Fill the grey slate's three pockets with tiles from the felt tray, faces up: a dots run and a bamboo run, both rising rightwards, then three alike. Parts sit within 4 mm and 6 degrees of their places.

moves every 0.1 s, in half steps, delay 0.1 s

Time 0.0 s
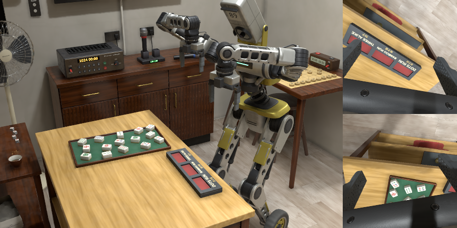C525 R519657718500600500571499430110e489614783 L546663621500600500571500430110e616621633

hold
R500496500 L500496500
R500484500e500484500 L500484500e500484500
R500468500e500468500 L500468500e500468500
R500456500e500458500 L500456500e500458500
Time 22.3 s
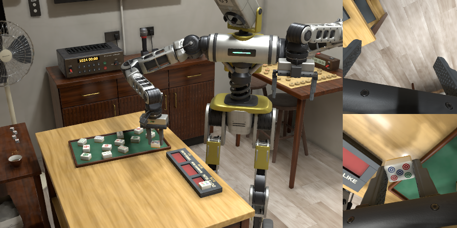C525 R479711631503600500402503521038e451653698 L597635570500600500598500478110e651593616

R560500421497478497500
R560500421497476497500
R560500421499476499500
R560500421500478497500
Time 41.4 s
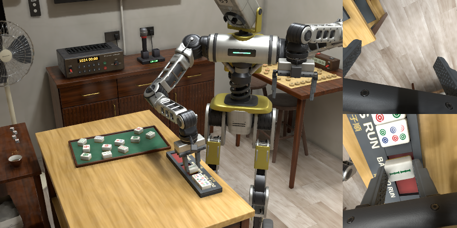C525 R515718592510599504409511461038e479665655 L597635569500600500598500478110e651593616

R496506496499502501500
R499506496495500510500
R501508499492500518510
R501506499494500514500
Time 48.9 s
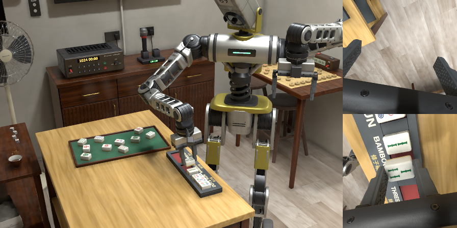C525 R512713599510599504408511461038e472663660 L597635570500600500598500478110e651593616

R501526499
R501516499
R497510497
R494506497500500503500
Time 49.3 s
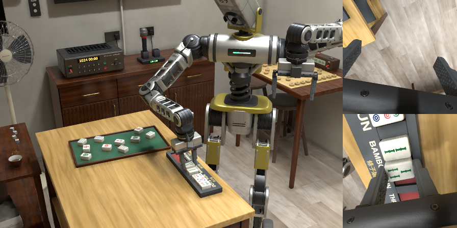C525 R512719598510599504408511461038e473665660 L597635570500600500598500478110e651593616

R499506499497500511500
R501508499491500520510
R501506499494500514500
R501502501
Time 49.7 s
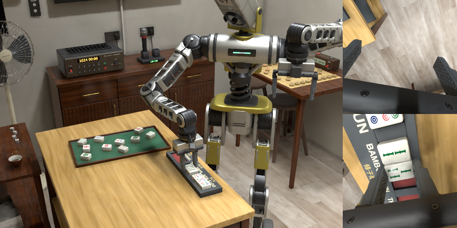C525 R512720598502600501408503461048e474665660 L597635570500600500598500478110e651593616

hold
R500498500
R500484500e500502500
R497468503
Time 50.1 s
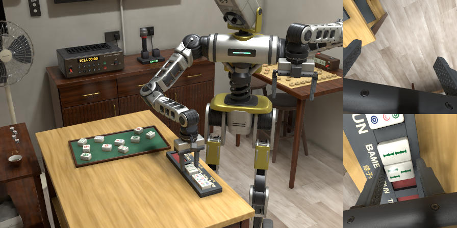C525 R512720598501600500408501461048e474665660 L597635570500600500598500478110e651593616

R491470517500494500500
R482480533499488501500
R470488556500486500500
R458492572501486499500
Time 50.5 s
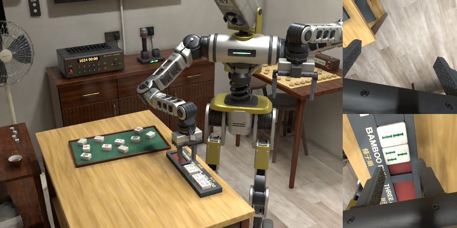C525 R509714603500600499410500456048e471664663 L597635569500600500598500478110e650593616

R452496584500484500500
R452500589501484501500
R451500591503484500500
R448500591501484499500
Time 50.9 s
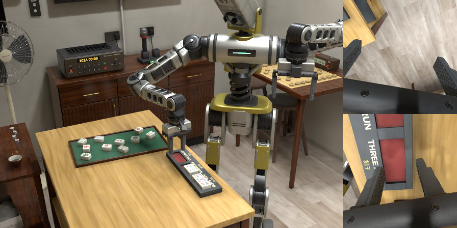C525 R498714622500600500416500445048e458660679 L597635570500600500598500478110e650593616

R448500591500484500500
R449500592500484500500
R449500592501486499500
R449500592503486500500
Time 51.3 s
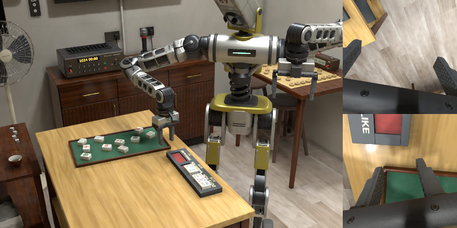C525 R487713642500600499424500435048e449648700 L597635570500600500598500478110e650593616

R449500592501484501500
R450502589500484500500
R451502585501484499500
R455502578501484499500
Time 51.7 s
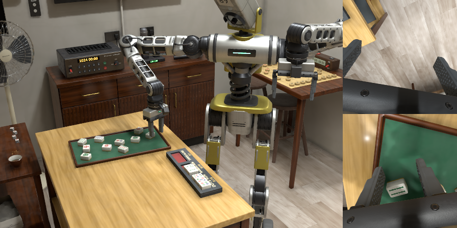C525 R476714662500600500432500427048e447627717 L597635570500600500598500478110e650593616

R466506560500486500500
R478508540500490500500
R488506519
hold
